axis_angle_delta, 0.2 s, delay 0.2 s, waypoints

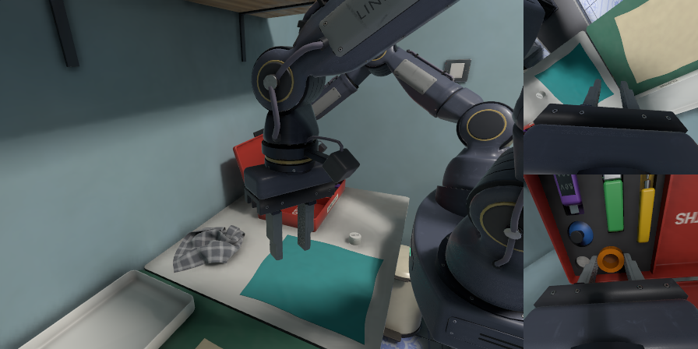R 566 -289 35, 0 0 -100, 0 100 0, 47. L 332 315 211, 0 -1 -100, 57 82 0, 35. Base. Camera 190 631 451, 47 -81 -36, -87 -49 -4

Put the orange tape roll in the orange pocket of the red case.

right position: 0.0 0.0 0.0; gripper: 5.9
left position: 0.0 0.1 0.0
base: 0.0 -0.1 -0.1
